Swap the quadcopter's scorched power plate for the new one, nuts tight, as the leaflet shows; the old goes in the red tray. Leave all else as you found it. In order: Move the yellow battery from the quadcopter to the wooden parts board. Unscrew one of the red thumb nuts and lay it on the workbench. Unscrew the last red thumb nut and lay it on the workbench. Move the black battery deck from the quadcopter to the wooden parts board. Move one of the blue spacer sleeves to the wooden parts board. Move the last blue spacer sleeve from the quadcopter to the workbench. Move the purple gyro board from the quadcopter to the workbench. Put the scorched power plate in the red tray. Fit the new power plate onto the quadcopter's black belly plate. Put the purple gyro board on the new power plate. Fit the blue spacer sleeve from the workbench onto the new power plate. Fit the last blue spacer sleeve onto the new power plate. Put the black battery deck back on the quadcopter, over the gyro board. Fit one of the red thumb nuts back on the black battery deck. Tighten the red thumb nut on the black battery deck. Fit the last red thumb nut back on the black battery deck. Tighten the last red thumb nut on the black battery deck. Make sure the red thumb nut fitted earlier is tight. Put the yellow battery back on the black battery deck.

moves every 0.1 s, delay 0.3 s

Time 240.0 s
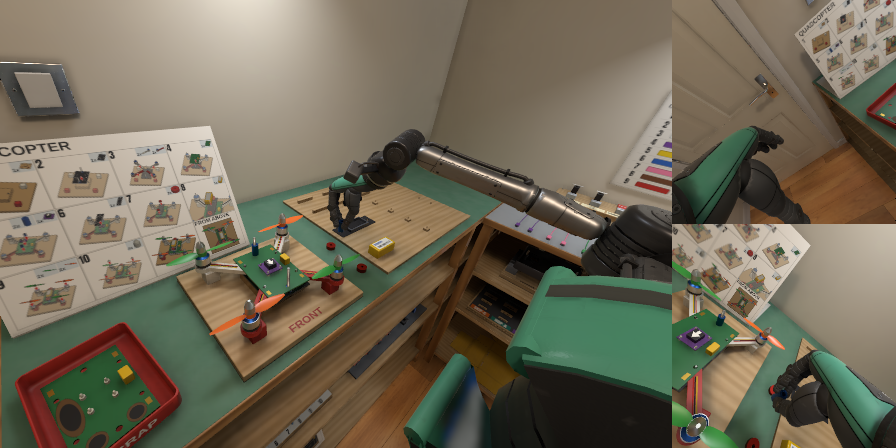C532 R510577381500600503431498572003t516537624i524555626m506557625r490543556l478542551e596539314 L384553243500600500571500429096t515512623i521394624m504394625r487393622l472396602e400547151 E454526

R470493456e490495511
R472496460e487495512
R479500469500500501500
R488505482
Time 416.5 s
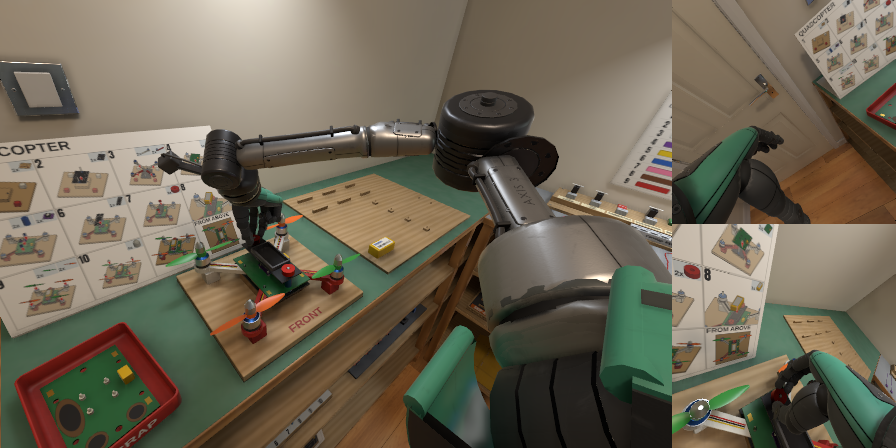C532 R466581371500600500522500598016t514531623i524562625m506563625r490540562l479539556e544517336 L384553243500600500571500429096t515512623i521394624m504394625r487393622l472396602e400547151 E454526

R500500500500535500500t507517494i498490496m499491496l500501498
R499502500500532500500t504512497i499492498m499493498
R499503500499528499500r499501499
R500503499499522499500t505510497r499502499l500501500
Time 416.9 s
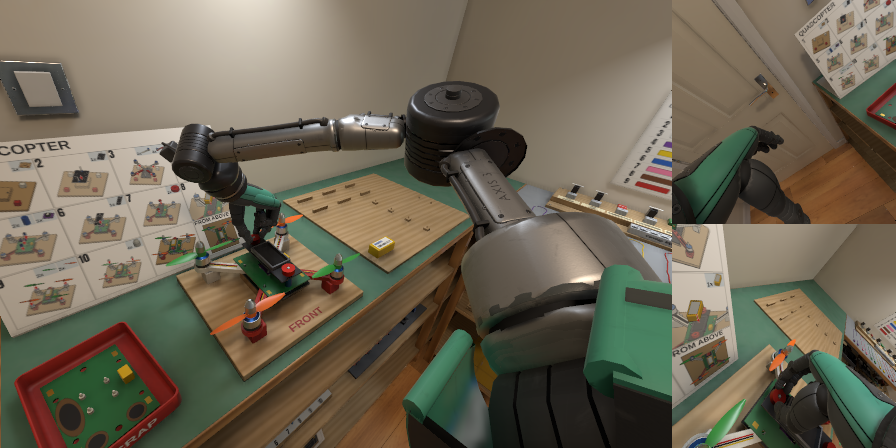C532 R466580371500600501560500580012t512534623i523561625m507562624r490540559l479539553e533516335 L384553243500600500571500429096t515512623i521394624m504394625r487393622l472396602e400547151 E454526

R500503499500516500500t506511496i499495498m500491497e487503498
R500503499500510500500
Rt506512496i498494498m500491496r500501499l500501499
hold
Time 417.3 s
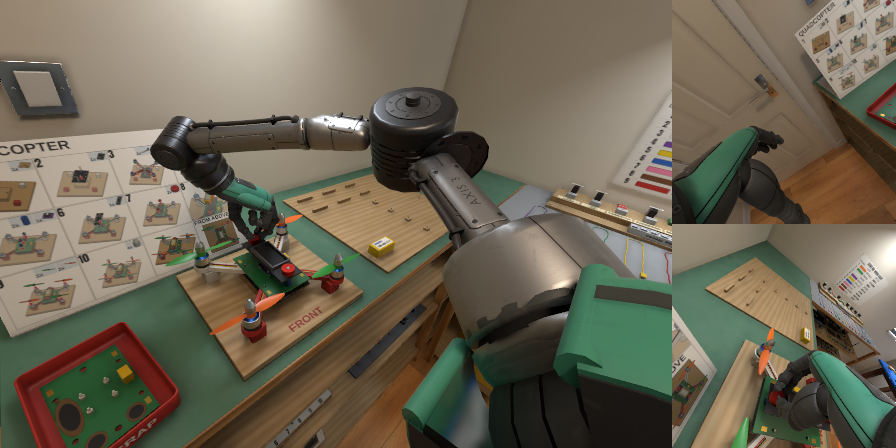C532 R466580371500600500587500549006t511538622i524557624m506561625r490541557l479540552e524519334 L384553243500600500571500429096t515512623i521394624m504394625r487393622l472396602e400547151 E454526

hold
Rt506510496i498495498m499492496
Rt506509497i499496499m499493497
Rt506508497
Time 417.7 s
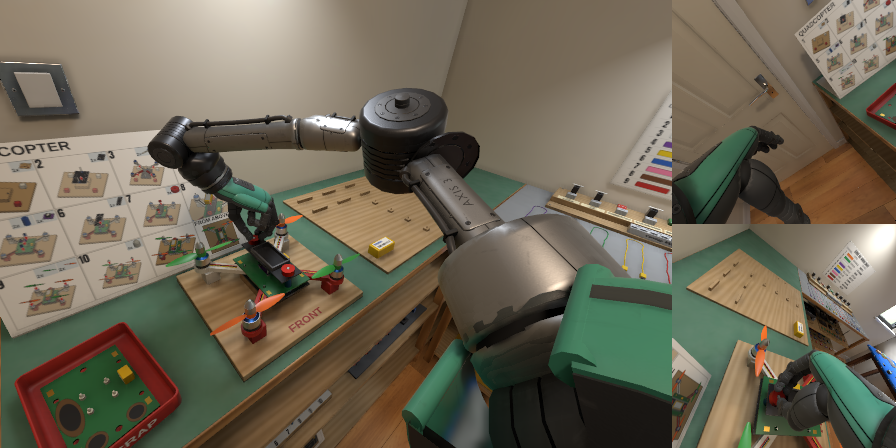C532 R466580371500600501591499541006t510538622i523557624m506561625r490543556l478542551e522519334 L384553243500600500571500429096t515512623i521394624m504394625r487393622l472396602e400547151 E454526

R500501499
R500497499
R500492499
R500488500
R499487500t503507498i499495498m500494498
R500493500
R500496500t500489505i501506502m501505503r500497510l501497508
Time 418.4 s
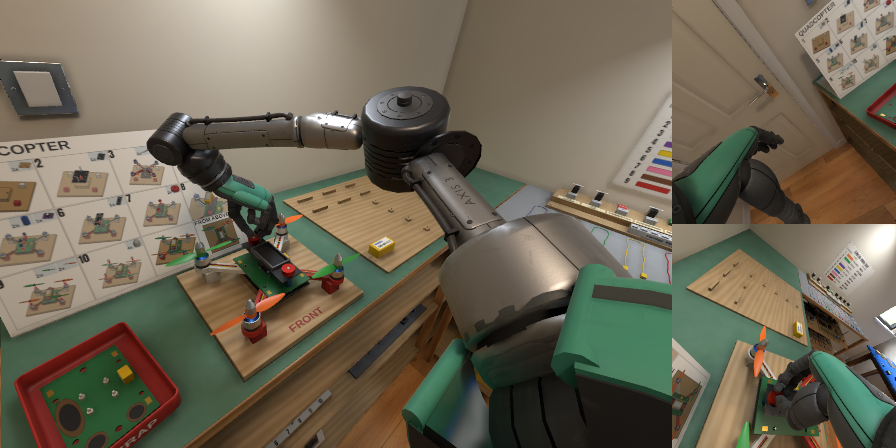C532 R466578371500600500591500542000t515543620i523554624m506556623r490543556l478542551e522518334 L384553243500600500570500429096t515512623i521394624m504394625r487393622l472396602e400547151 E454526

Rr500498507l501498506
R500498500r500499505
Rm500502501r500500502l500500502
Rr500500502
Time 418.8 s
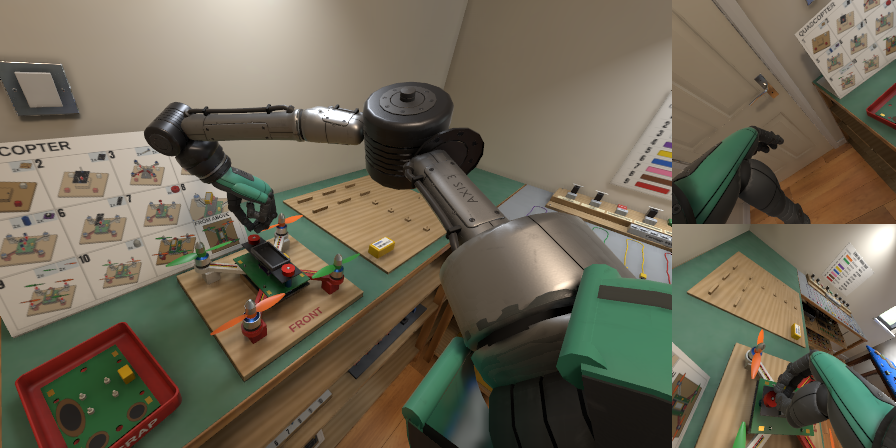C532 R466575371500600500591500542001t515540622i523556624m506556624r490541561l479540555e522517334 L384553243500600500570500429096t515512623i521394624m504394625r487393622l472396602e400547151 E454526

Rr500500502l500500502
hold
Rr500500501
hold
R500500500500499500500t500498500i500502500m500503500
R500500500500492500500t500492500i500508500m500508500
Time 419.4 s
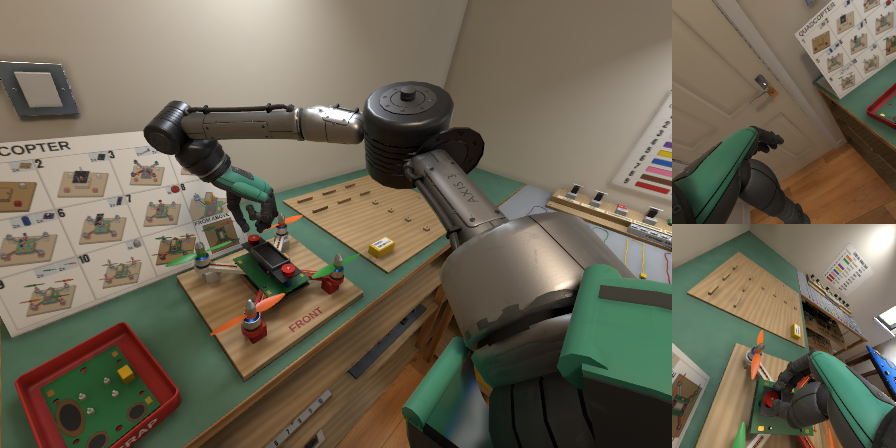C532 R466575371500600500591500542011t515534625i524560625m506560625r490541566l478539559e522517334 L384553243500600500570500429096t515512623i521394624m504394625r487393622l472396602e400547151 E454526

R500501500499483501500t500491500i500509500m500509500
R500501500499469501500e524493503
R501500500500457501500
R501499500501451501500e543494503
R501500499500453501500
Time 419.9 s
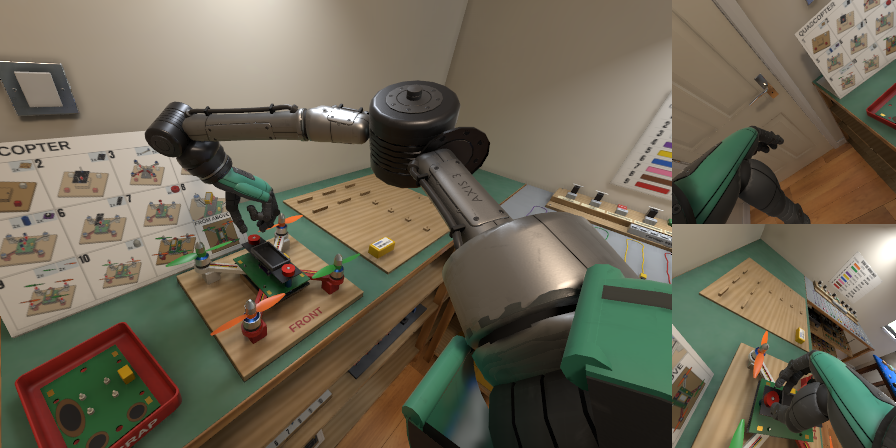C532 R466575371500600500585500552024t515527625i524566625m506566625r490541566l478540559e525517334 L384553243500600500570500429096t515512623i521394624m504394625r487393622l472396602e400547151 E454526

R501505499500463500500
R500510500500475500500
R500512500500488501500
R500511500
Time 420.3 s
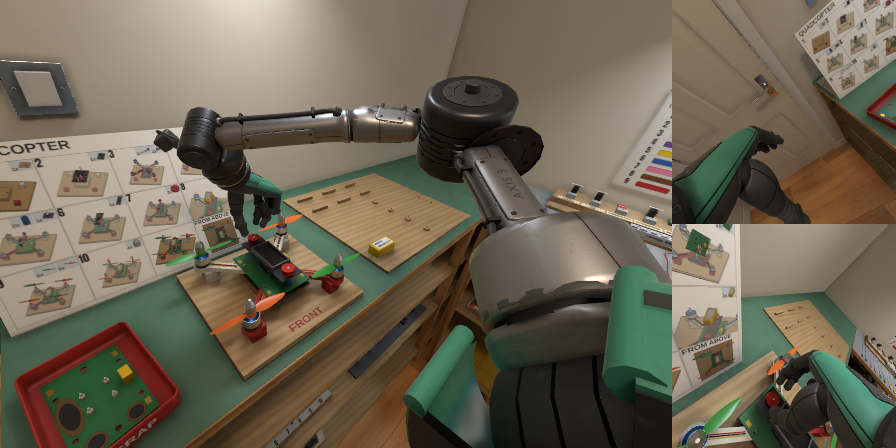C532 R466575371500600500535500594029t515525625i524569625m506569625r490541566l478540559e541514335 L384553243500600500570500429096t515512623i521394624m504394625r487393622l472396602e400547151 E454526

R500508500
R500505500500500500500
hold
hold
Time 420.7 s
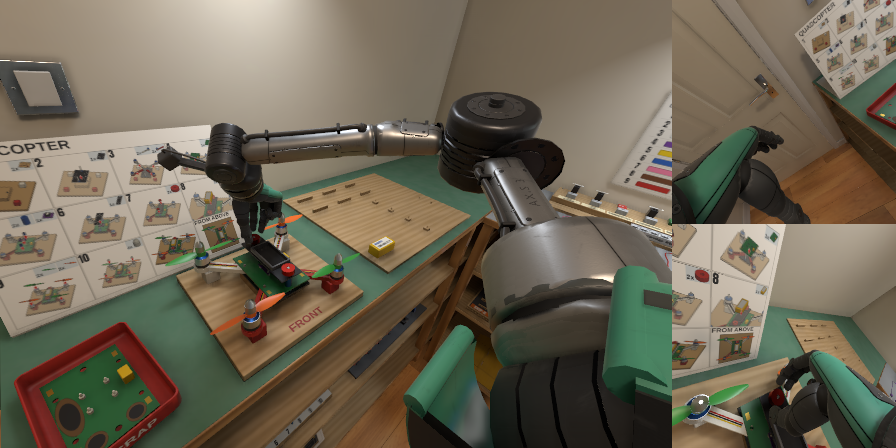C532 R466580371500600500513500599030t515524625i524569625m506569625r490541566l478540559e547517336 L384553243500600500570500429096t515512623i521394624m504394625r487393622l472396602e400547151 E454526

hold
Rt500505500i500496500m500496500
Rt500506500i500495500m500495500
Rt500506500i500495500m500495500
Rt500505500i500495500m500494500
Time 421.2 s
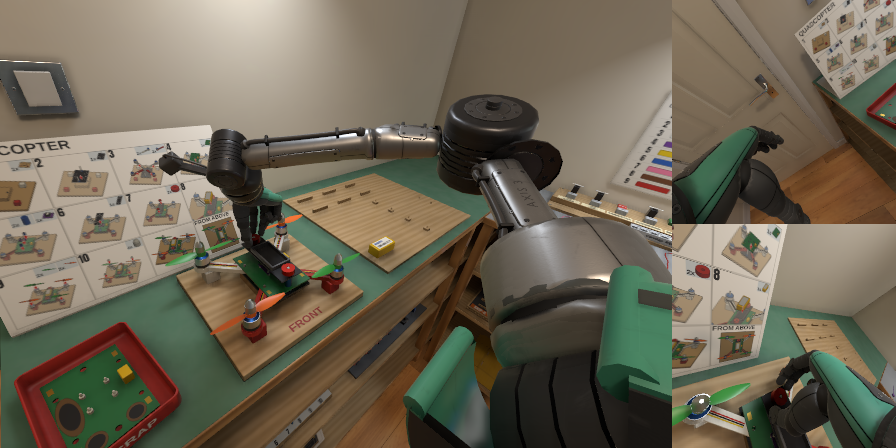C532 R466581371500600500513500599029t515525625i524569625m506569625r490541566l478540559e547518336 L384553243500600500570500429096t515512623i521394624m504394625r487393622l472396602e400547151 E454526

Rt500502499i500499499m500499499
Rt500508498i499497499m500496498r500500499l501500499
Rt501514495i499495498m500494497r500500497l501500497
Rt501516495i499494498m500493497
R501500500500501500500i499493498m499492497r500500497
R501500500500505500500t501514496r500500497l500500498e494495499
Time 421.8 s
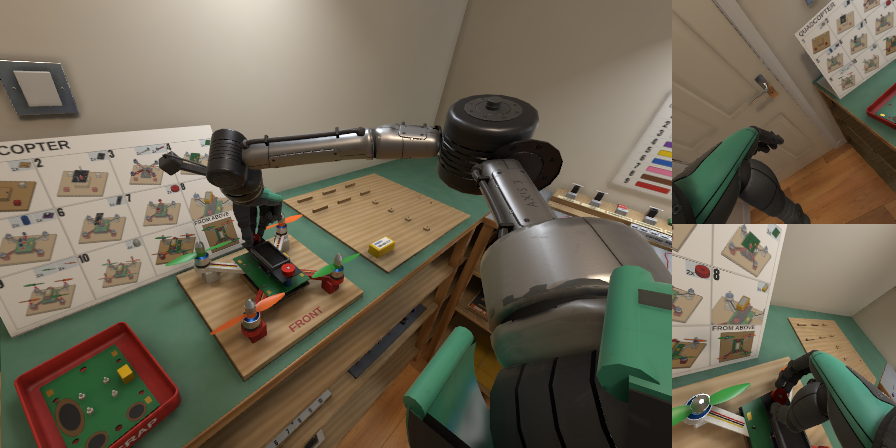C532 R466581371500600500513500599019t515530625i524563625m506564625r490541566l479539559e547518336 L384553243500600500570500429096t515512623i521394624m504394625r487393622l472396602e400547151 E454526

R500499500500511500500i499494499l501500498e489494499
R500499500500517500500m500494498r500500497l500501498
R500500500500523500500l500501498
R501500500500529499500t504516495i498493498m500492497r500501497l500500498
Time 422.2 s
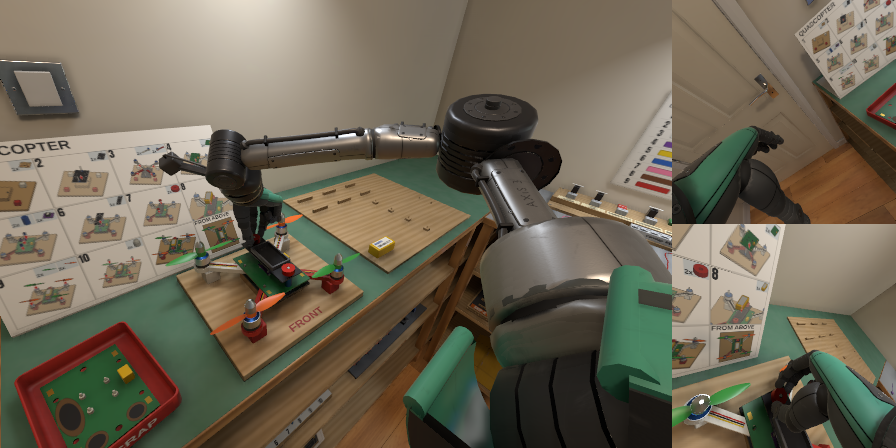C532 R466581371500600500516500599016t515531624i524562625m506563625r490540562l479540556e546517336 L384553243500600500570500429096t515512623i521394624m504394625r487393622l472396602e400547151 E454526

R501500500500533499500t506518494i498492497m500491496l500501498
R500500500500534499500r500501498l500501498e468501497
R500500500500533499500t508520493i498491497m500490496r500501498
R500499500500530500500t510520493l500501499
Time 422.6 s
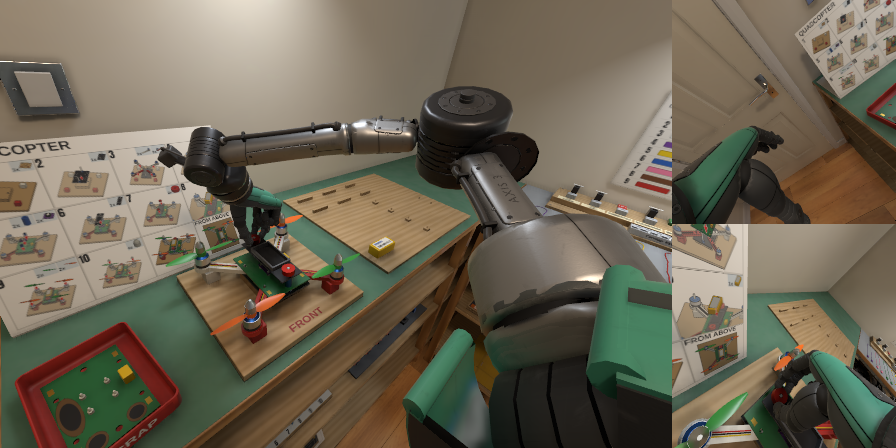C532 R466581371499600500546500589016t512532624i524562625m506563625r490541559l479540553e538517336 L384553243500600500571500429096t515512623i521394624m504394625r487393622l472396602e400547151 E454526

R500500501500525500500t511520493i498491497r500501499
R501500500500518499500r499501499
R501501500500511499500t510518494m499489495
R501501500500505500500
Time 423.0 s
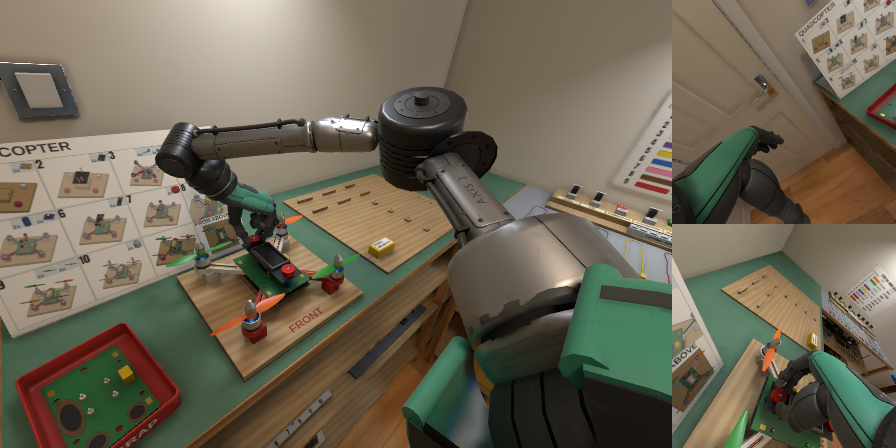C532 R466581371499600500581500558015t511533623i524562625m506563625r490542557l478542551e526518335 L384554243500600500571500429096t515512623i521394624m504394625r487393622l472396602e400547151 E454526

Rt510515495
Rt502509497i498495498m500492497
hold
Rt502512496i499495499r500500501
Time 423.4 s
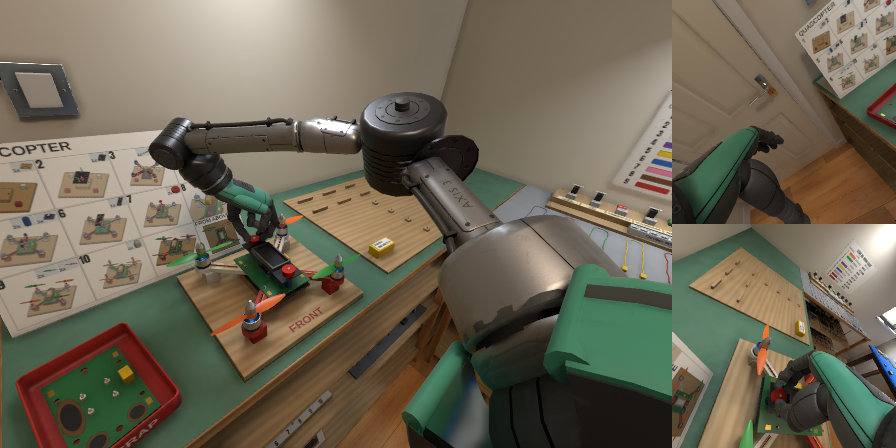C532 R466581371500600500591500542007t515539622i524560624m506562625r489543556l478542551e522520334 L384554243500600500571500429096t515512623i521394624m504394625r487393622l472396602e400547151 E454526

hold
R500503499t502514495i499495499m500491497
hold
R500501500
R500496500
R500491499m500492496r500501499
R500488500500500500500t502513495m500493496
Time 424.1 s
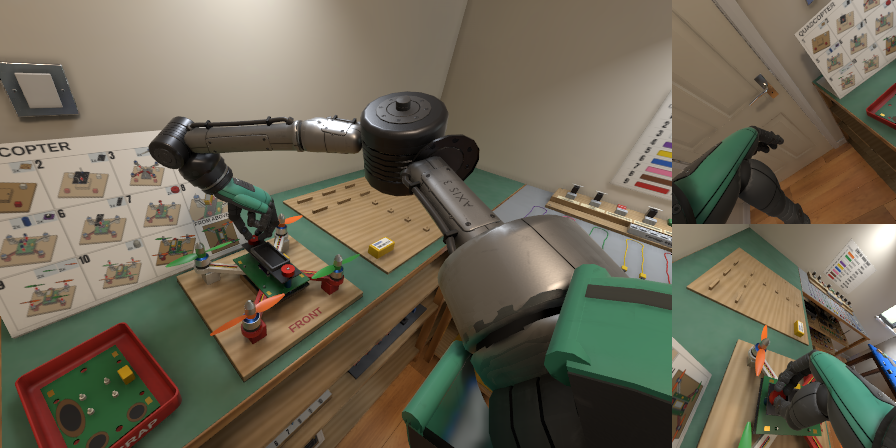C532 R466580371500600501591500541007t515537623i523558624m506561625r490542557l478542551e522520334 L384553243500600500571500429096t515512623i521394624m504394625r487393622l472396602e400547151 E454526

R499488500t502511496i499496498
R499490501t502510497i499497499m500493497
R499492501
Rt501506498i500497499m500495498
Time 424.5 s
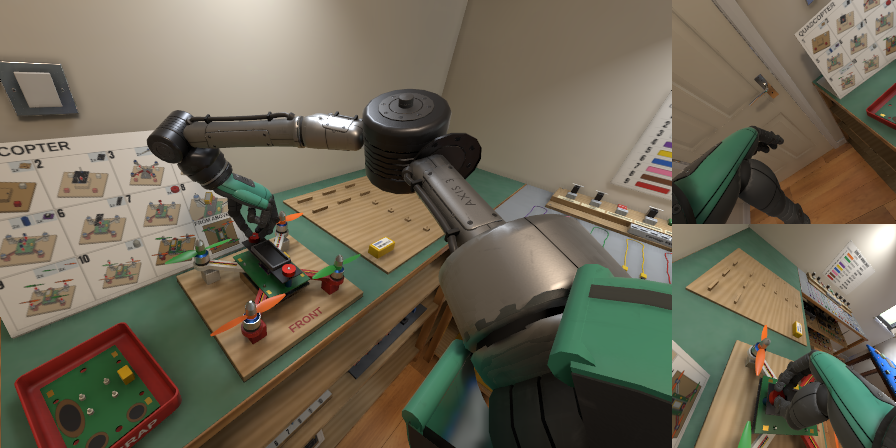C532 R466578370500600500591500541007t514538623i523558624m506562625r490543556l478542551e522519334 L384553243500600500570500429096t515512623i521394624m504394625r487393622l472396602e400547151 E454526

R500499500t499488504i501504502m501505503r500497510l501497508
Rt499488504
R500499500l501498507
Rl500500502
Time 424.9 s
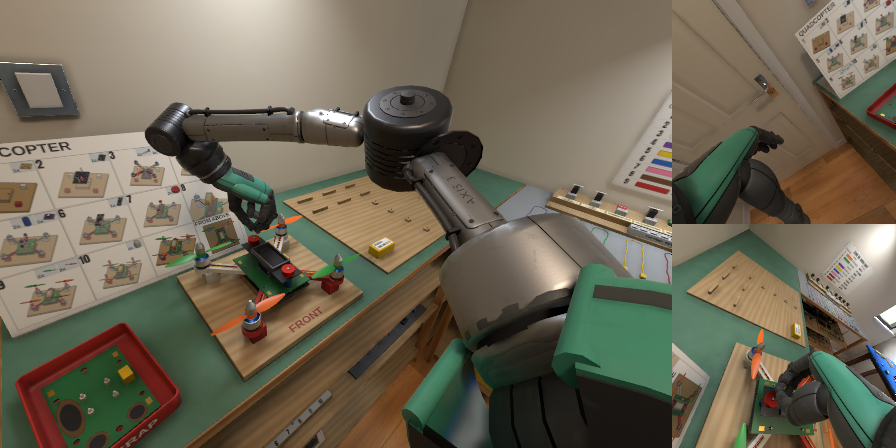C532 R466576371500600500591500541000t516546620i523556623m506555622r490543556l478542551e522518334 L384553243500600500571500429096t515512623i521394624m504394625r487393622l472396602e400547151 E454526

Rl500500501
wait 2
R500500499500492500500t500496500i500504500m500504500e505496500
R500500499500482500500t500491500i500509500m500509500
R500499499499468500500t500491500
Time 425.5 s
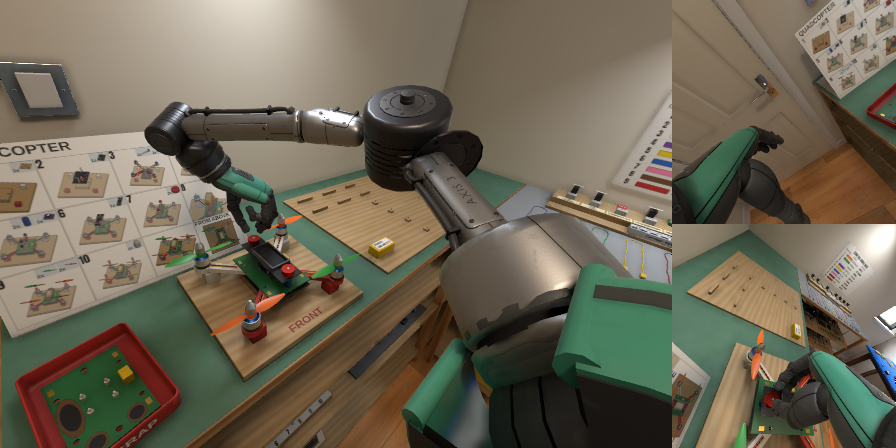C532 R466575371500600500591500541011t515534624i523560625m507560625r490540566l478539560e522518334 L384553243500600500571500429096t515512623i521394624m504394625r487393622l472396602e400547151 E454526

R500499500499457501500e536493504
R501500500500451501500
R501501499500452501500e545499502
R501506499500463501500
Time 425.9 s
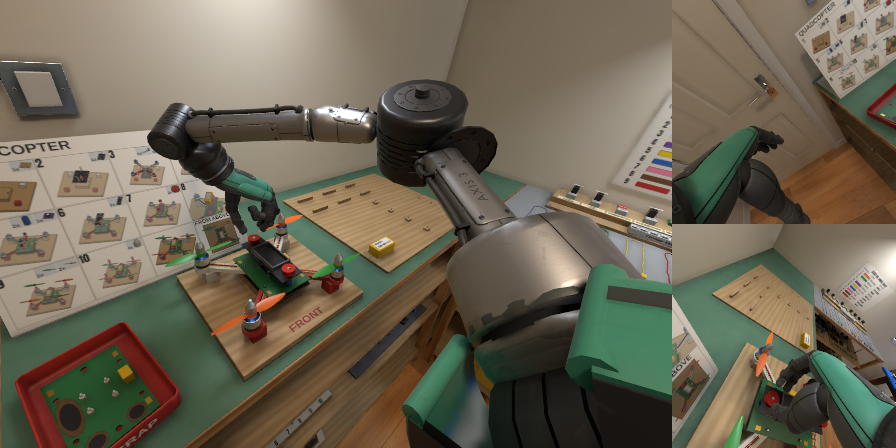C532 R466575371500600500577500563025t515527624i523567625m507567625r490540566l478539560e528516335 L384553243500600500571500429096t515512623i521394624m504394625r487393622l472396602e400547151 E454526

R500510500500475501500
R500511500500488501500
R500510500500496500500
R500507500
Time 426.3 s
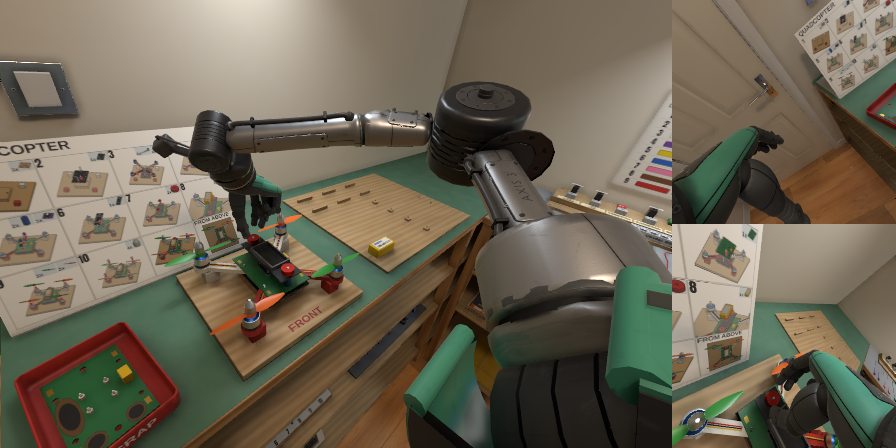C532 R466576370500600500523500597029t515524624i523569625m507569626r490540566l478539560e544515336 L384553243500600500570500429096t515512623i521394624m504394625r487393622l472396602e399547151 E454526

R500505500
hold
hold
hold
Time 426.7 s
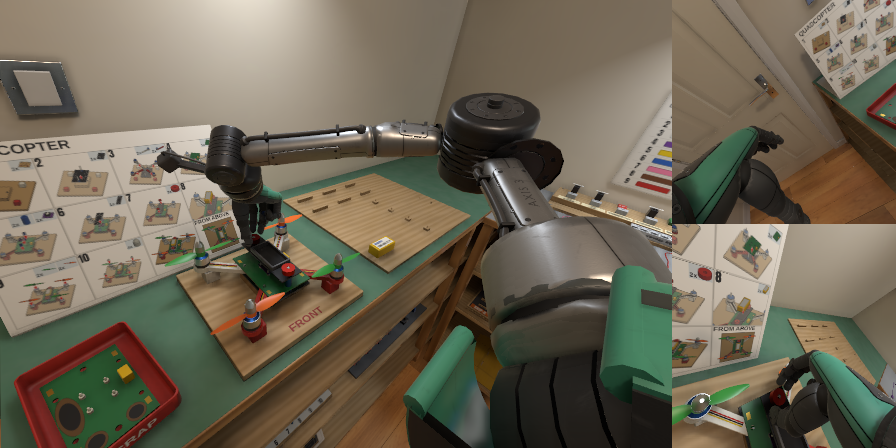C532 R466580370500600500512500599029t515524624i523569625m507569626r490540566l478539560e547518336 L384553243500600500570500429096t515512623i521394624m504394625r487393622l472396602e400547151 E454526

Rt500505500i500495500m500494500
hold
Rt500505500i500495500m500494500
Rt500504500i500495500m500499499
R500500499t500504500
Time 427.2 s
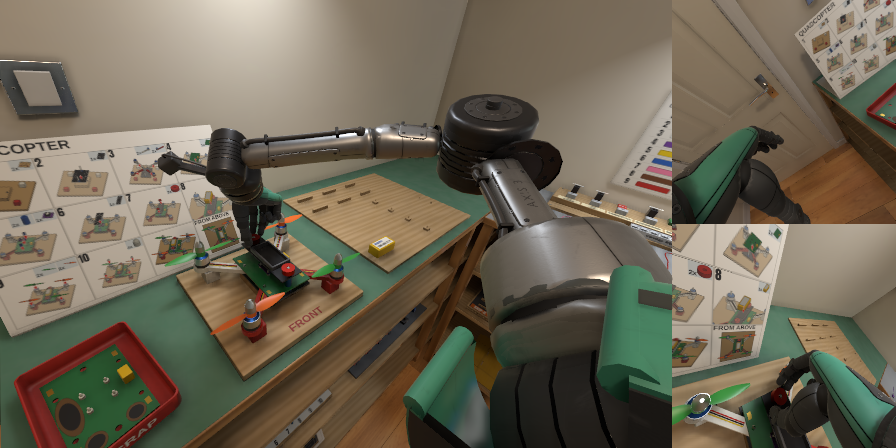C532 R466581370500600500512500599028t515525624i523568625m507568626r490540566l478539560e547518336 L384553243500600500570500429096t515512623i521394624m504394625r487393622l472396602e400547151 E454526

Rt500504499i500498499m499496498
Rt501511497i499495498m499491498r500500497l501500498
Rt501513495i499493497m499490497
R500500500500502500500t501513496r500500497l501500497
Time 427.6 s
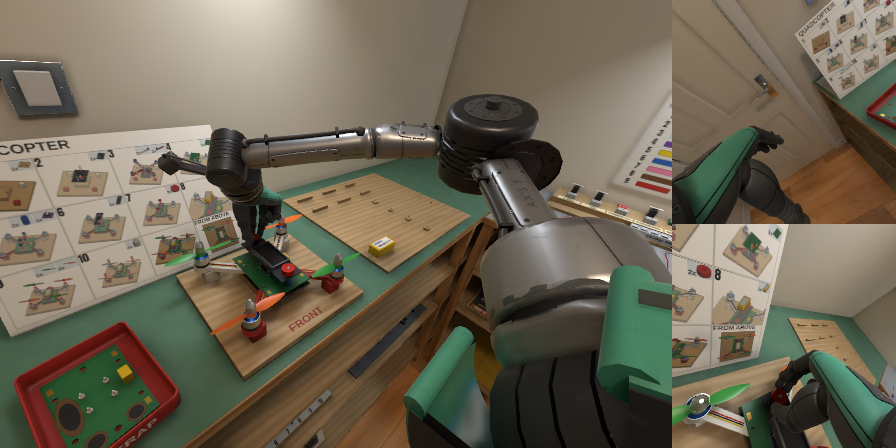C532 R466581370500600500512500599019t515530625i524563626m507565625r490540566l478539560e547518336 L384553243500600500570500429096t515512623i521394624m504394625r487393622l472396602e400547151 E454526

R500500500500506500500t501513496i499492498m500491497r500500497l501500497
R500500500500513500500e488494499
R500500500500519500500r500500497l500500498
R500500499500525500500t503515496r500501497l500500498
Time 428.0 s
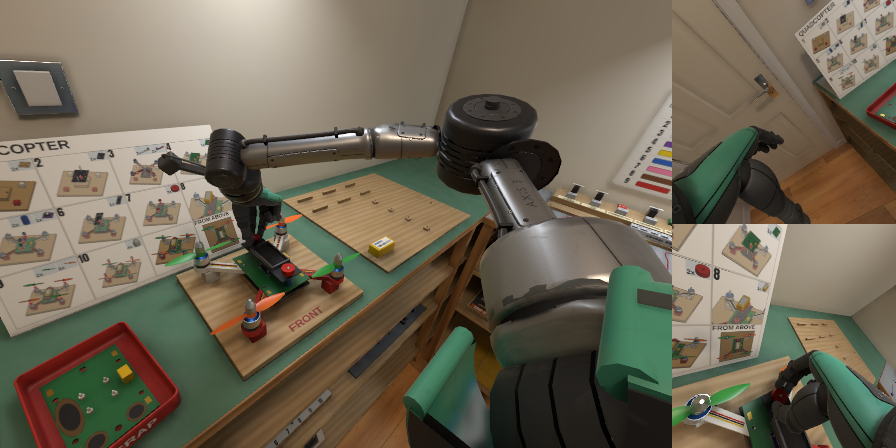C532 R466581370500600500514500599016t515531624i524562625m506563625r490540563l479539557e547518336 L384553243500600500570500429096t515512623i521394624m504394625r487393622l472396602e400547151 E454526

R501500499500530499500t505517495i498492497m499489496l500500498
R500500500500534499500t506519494i498490497m499488495r500501497l500501498
R500500500500535499500t508520494l500501498
R500500499500532499500r500501498e471502496
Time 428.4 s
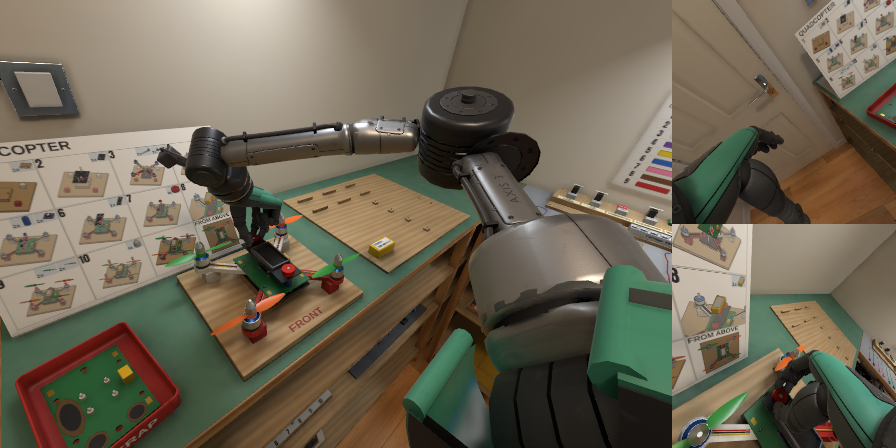C532 R466581371499600500543501590016t512532624i525562625m506563626r490540559l479539554e540517336 L384553243500600500571500429096t515512623i521394624m504394625r487393622l472396602e400547151 E454526

R500500500500528500500t512519494m500488495l500501499
R500500501500523500500i496489496r500501499
R500501500500516499500
R500502499500509499500t509515495r500501499l500501499
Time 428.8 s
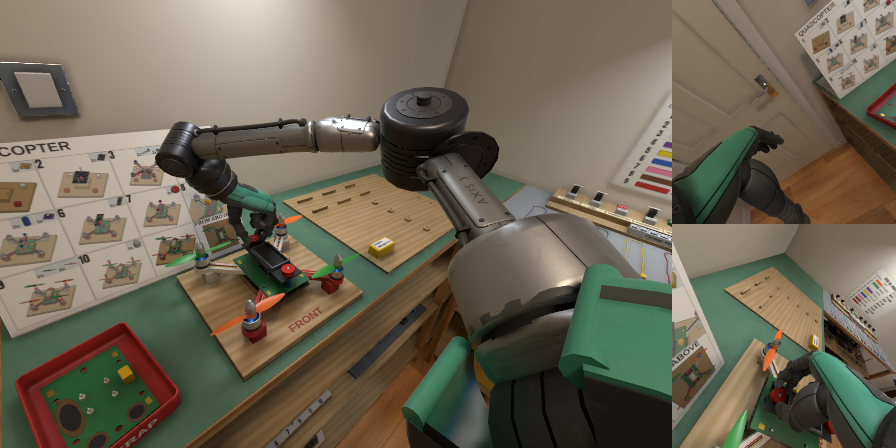C532 R466581370500600500580500560013t509533623i525561626m506562626r490541557l478540552e527518335 L384553243500600500571500429096t515512623i521394624m504394625r487393622l472396602e400547151 E454526

R500504499500504500500t502514495i499492498m499488495
hold
hold
R499504499t502512495i499495498m500491496
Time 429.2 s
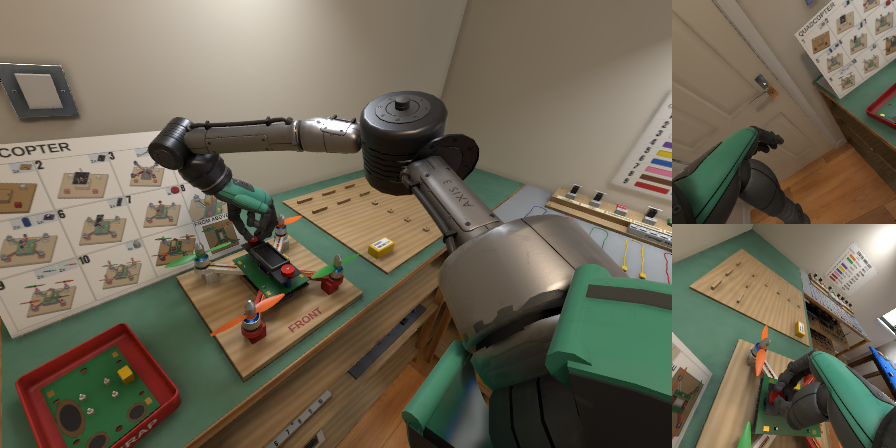C532 R466581371500600500591500542006t515537623i523557624m506561625r490542556l478541551e522520334 L383554243500600500571500429096t515512623i521394624m504394625r487393622l472396602e400547151 E454526

Rt501507497i499498499m500494497
Rt501505499i499499500m500495498
Rt501503499i499500500m500496498
R499503499t501505499i499499500m500495498
R499500499t501504499
R499495499
R499490500
R499487500
R500490500t500494502i501503501m501502501r500498510l501497509
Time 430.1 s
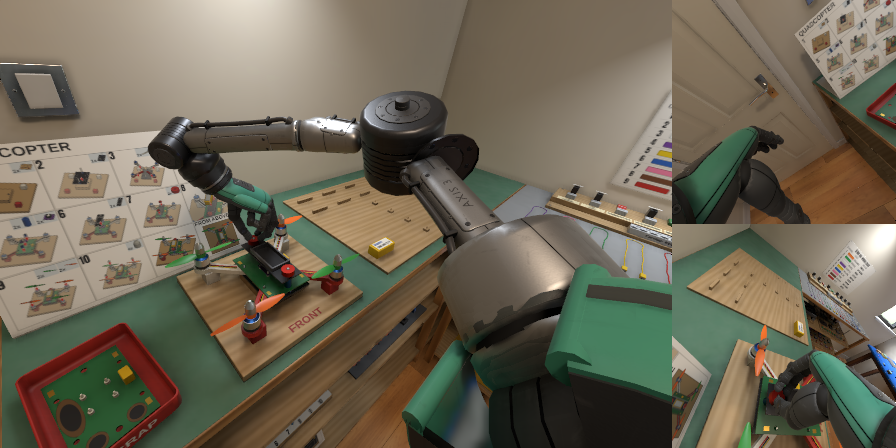C532 R466580371500600500591500542006t515537623i523557624m506560625r490543556l478542551e522520334 L384554243500600500571500429096t515512623i521394624m504394625r487393622l472396602e400547151 E454526

R500494500
hold
R500498500
Rm500501500
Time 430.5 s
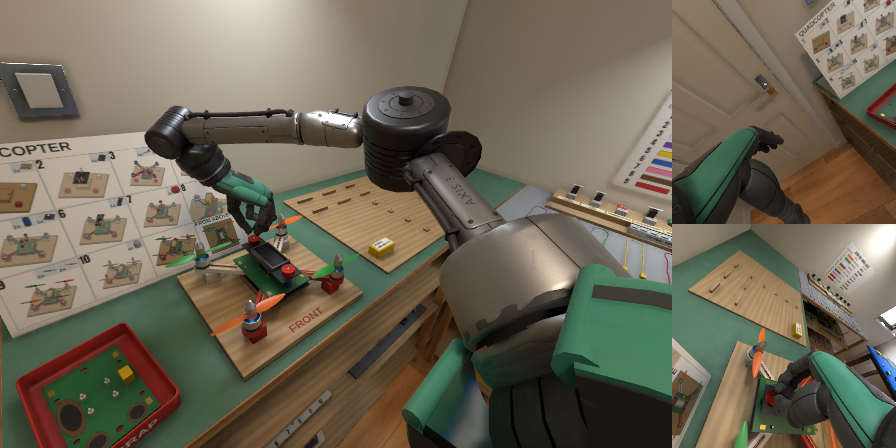C532 R466576371500600500591500542002t515540622i523557624m506556624r490542558l478541552e522518334 L384553243500600500571500429096t515512623i521394624m504394625r487393622l472396602e400547151 E454526

hold
hold
hold
R501499500500492500500t500494500i500506500m500506500
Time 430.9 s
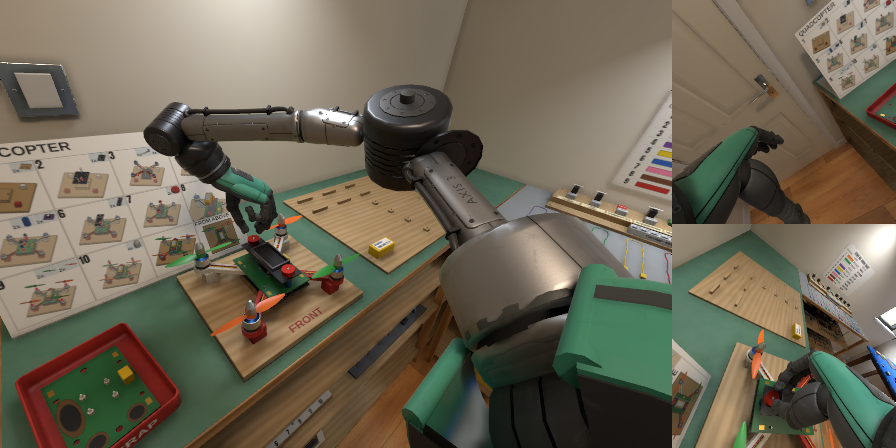C532 R466576371500600500591500542011t515534624i524560625m507559625r490541566l479539560e522518334 L384554243500600500571500429096t515512623i521394624m504394625r487393622l472396602e400547151 E454526

R501499500500482500500t500491500i500510500m500509500
R501499500500469500500m500508500e523493503
R501499500500457501500
R501500500499451501500e542494503
R500500500500452501500
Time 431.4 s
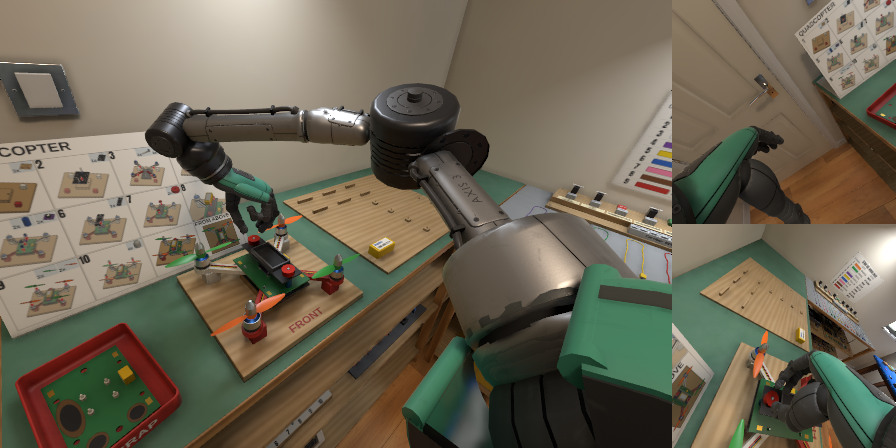C532 R466575371500600500585500553021t515529624i524565625m507565625r490541566l479539560e525517334 L384554243500600500571500429096t515512623i521394624m504394625r487393622l472396602e400547151 E454526

R500505499500463501500
R500511499500476500500
R500512500500488500500
R500510500
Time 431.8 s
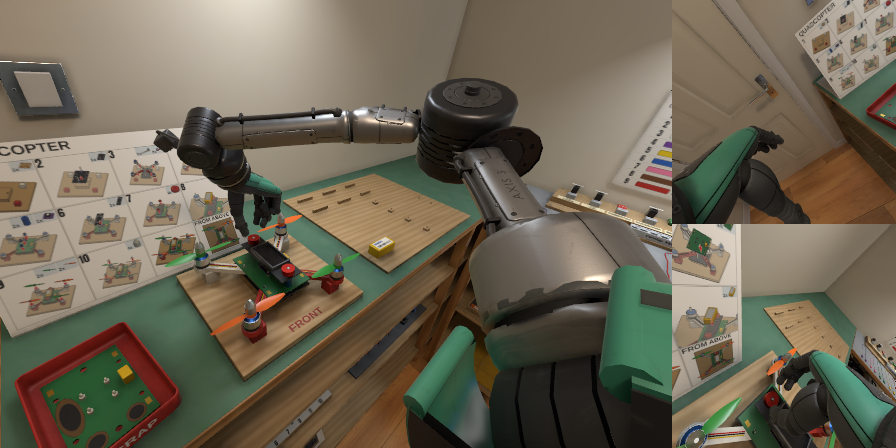C532 R466575371500600500534500594029t515525624i524569625m507569625r490541566l479539560e541515335 L384553243500600500570500429096t515512623i521394624m504394625r487393622l472396602e400547151 E454526

R500507500
R501506499
hold
hold
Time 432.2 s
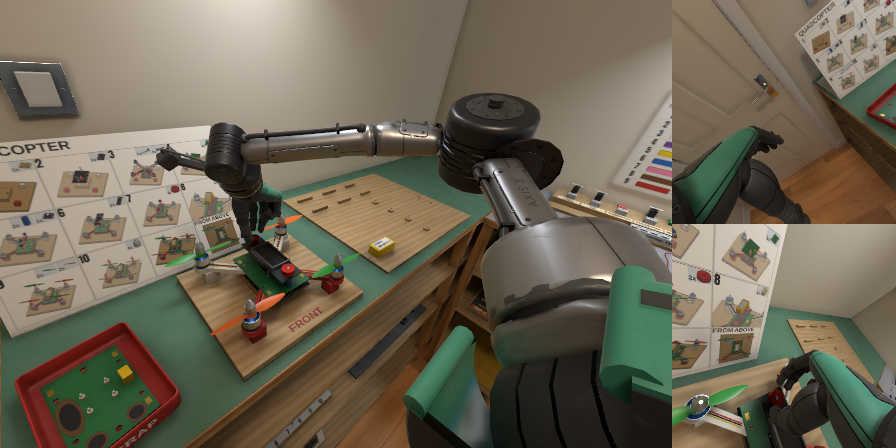C532 R466580371500600500512500599030t515525624i524569625m507569625r490541566l479539560e547518336 L384553243500600500571500429096t515512623i521394624m504394625r487393622l472396602e400547151 E454526

hold
Rt499505500i500495500m500495500
Ri500490500
Ri500495500m500495500
Rt500504500i500499500m500495500
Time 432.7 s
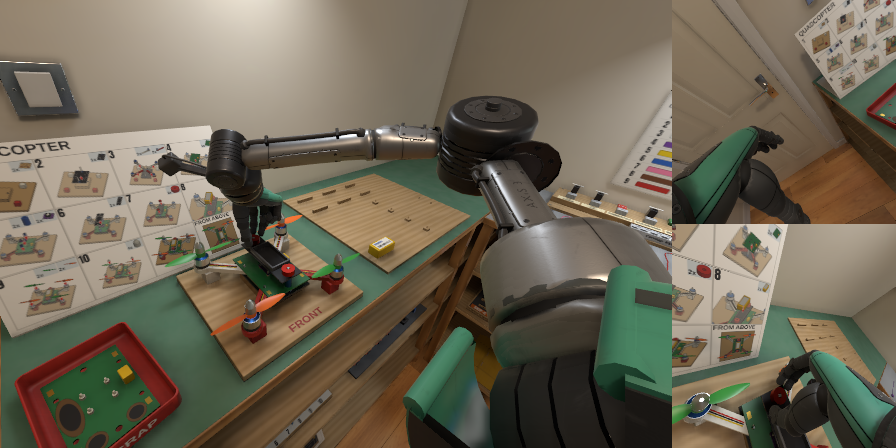C532 R466581370500600500512500599029t516525624i524569625m507569625r490541566l479539560e547518336 L384553243500600500570500429096t515512623i521394624m504394625r487393622l472396602e400547151 E454526

R500500500t500504500m500495500
Rt501503499i499496499m500499499
Rt501510497i499492498m499496498r500500498l500501498
Rt501511496m499495497r500500497l501500497
R500500500500502500500t501512496i499492498m500494497l501500497
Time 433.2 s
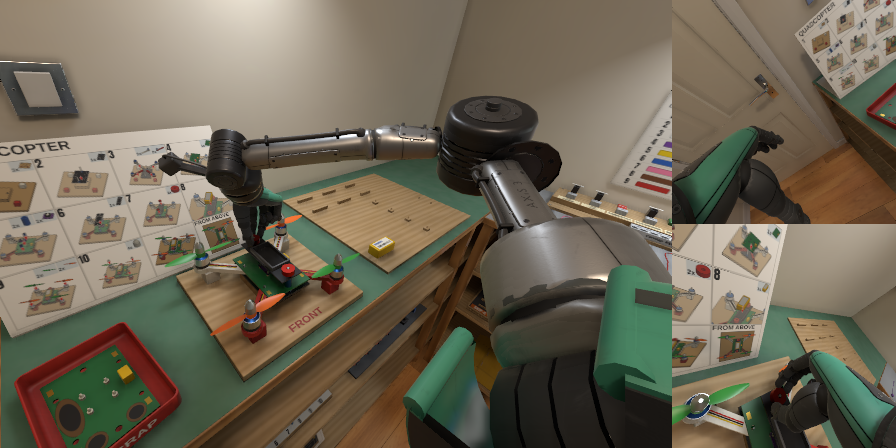C532 R466581371500600500512500599019t515530625i524564626m507563626r490541566l479539560e547518336 L384553243500600500571500429096t515512623i521394624m504394625r487393622l472396602e400547151 E454526

R500499500500506500500t502513496r500500497l501501497
R500499500500512500500i498492498m500494498r500500497l501500498
R500500500500519500500t502514496l500500498e480494499
R500500500500525500500i498491497r500500497l500500498
R500500499500530499500t504515495m500493497l500500498
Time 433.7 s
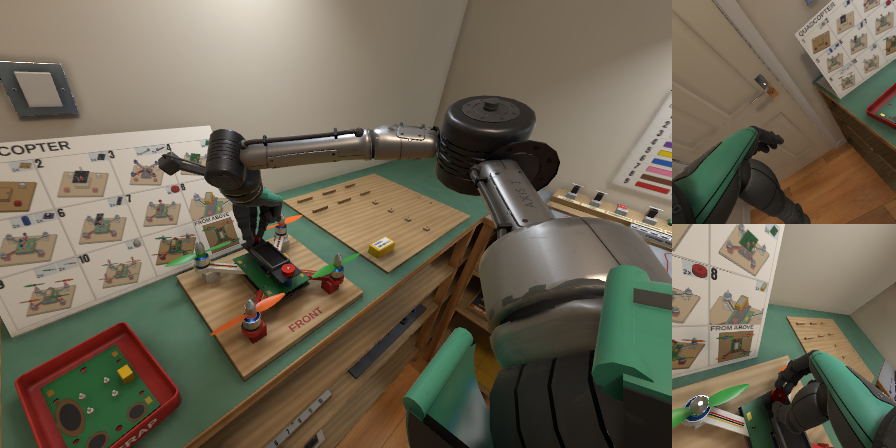C532 R466581371500600500516500599016t514531624i524562625m506563625r490541562l479539556e546518336 L384553243500600500571500429096t515512623i521394624m504394625r487393622l472396602e400547151 E454526

R500500499500534499500t506516495i498490497r500501497l500501498
R500500500500535499500t507517495m500492497l500501498
R500501500500532499500t509517495i498490497m499491497
R499503499500528499500t504509497i499494498m499494498r499501499l500501499e476504497
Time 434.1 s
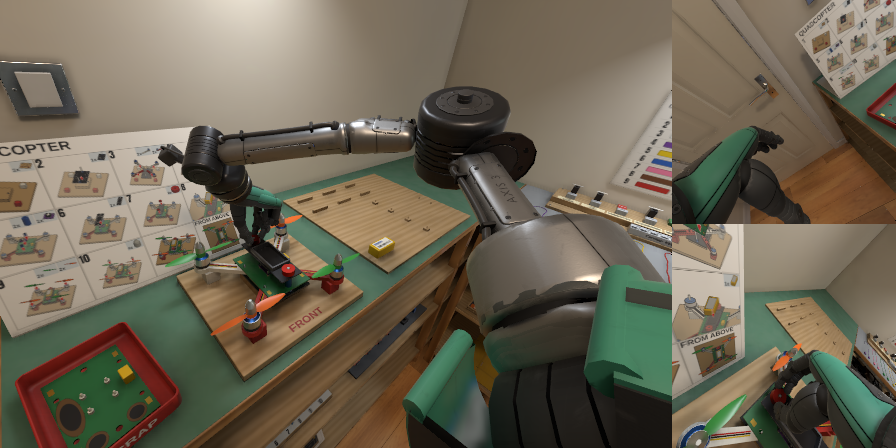C532 R466581371500600500549500587015t511532623i524562625m506562625r490541559l479540553e537517336 L384553243500600500571500429096t515512623i521394624m504394625r487393622l472396602e400547151 E454526

R499503499500522500500t505510496i499495498
R500503499499516500500t505511496m500493497
R500503499499509500500t505512496i499494498r500501500
R500503499499504500500
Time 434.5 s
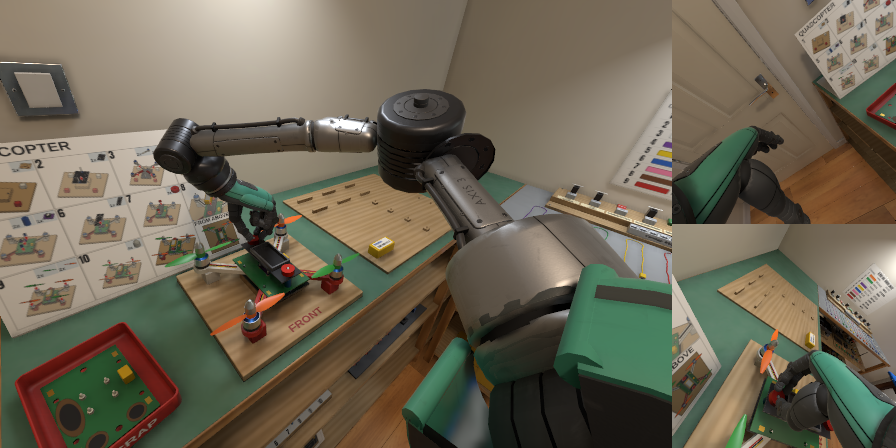C532 R466580371500600500583500556007t512537622i524558624m506561625r490542557l479541551e525519335 L384553243500600500571500429096t515512623i521394624m504394625r487393622l472396602e400547151 E454526

hold
hold
hold
hold
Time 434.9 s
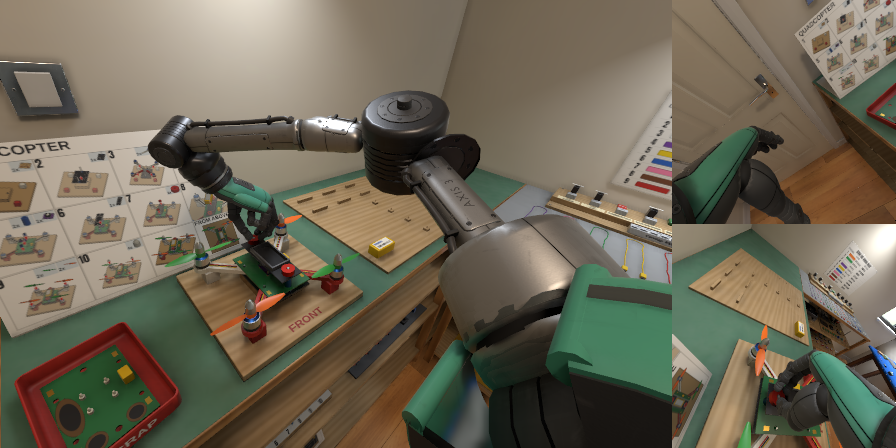C532 R466580371500600500591500542006t511538622i524557624m506561625r490543557l478541551e522520334 L384553243500600500571500429096t515512623i521394624m504394625r487393622l472396602e400547151 E454526

hold
R499501499t505510496i498495498r500501499
R499496500
R500491500t505510497
R500488499
R499487500t505511496
R499489501
R500495500t502505499i500497500m500496500l500501500
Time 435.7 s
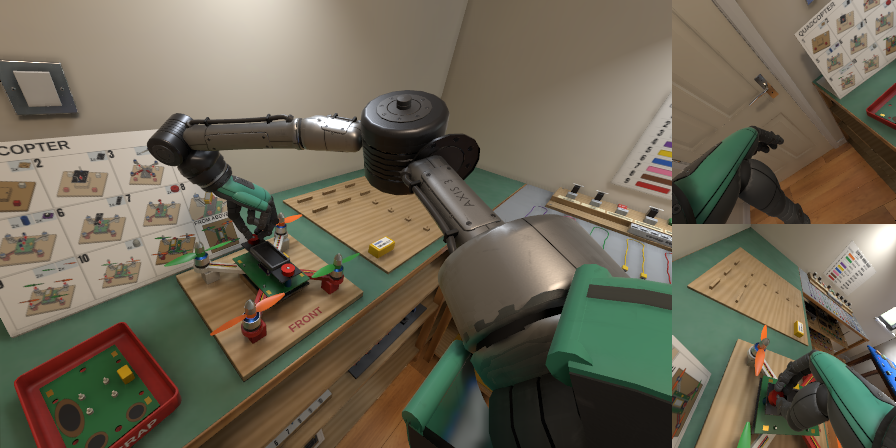C532 R466579370500600499591500542006t512538622i523558624m506561625r490543556l478541551e522519334 L384553243500600500570500429096t515512623i521394624m504394625r487393622l472396602e400547151 E454526

R500498500t500488505i501506503m500505503r500497510l501498508
Rm500505503
R500499500
Rl500500502
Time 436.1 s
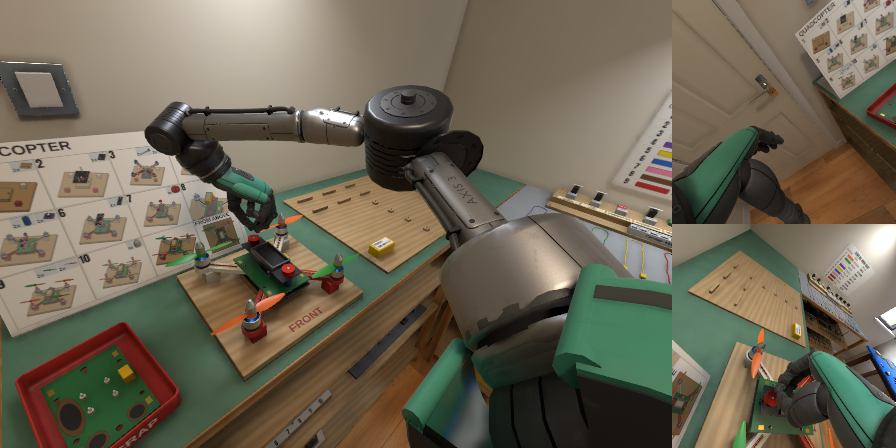C532 R466575371500600500591500542000t515545620i523554623m506555622r490543556l478542551e523518334 L384553243500600500571500429096t515512623i521394624m504394625r487393622l472396602e400547151 E454526

Rt500499500l500500501
hold
hold
hold
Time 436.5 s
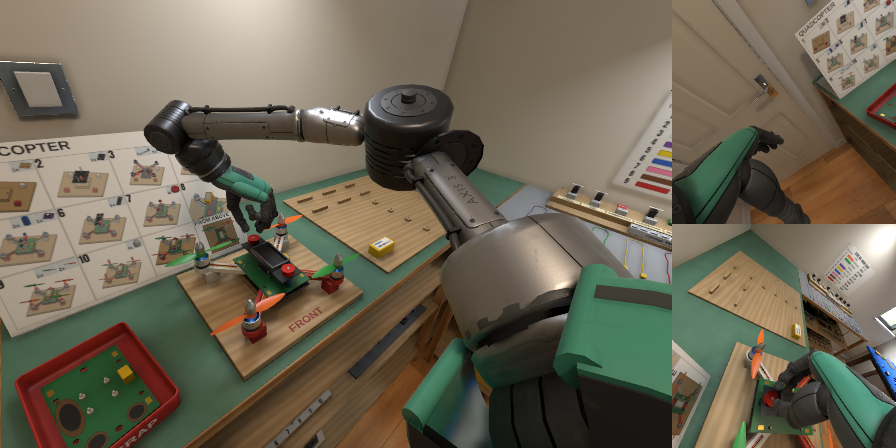C532 R466575371500600500591500542011t515534624i524560626m506560625r490540566l479539559e522518334 L384553243500600500571500429096t515512623i521394624m504394625r487393622l472396602e400547151 E454526

R500500500500492500500t500495500i500505500m500506500
R500501500501483500500t500490500i500509500m500510500
R501500500501469500500e524490502
R501500500500457500500t500495500
R501499499499451500500
R501501499500452501500
